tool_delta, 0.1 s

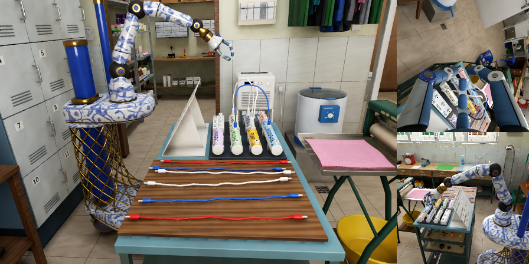R 171 180 1603, 72 69 2, 38 -37 -85, 20, tips 0 -19 146, 15 9 146, -16 9 147. Base. Camera 1345, -1 37 93, 100 4 0

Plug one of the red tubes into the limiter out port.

R500500499500500500501t500500500i500500500m500500500 B502471501
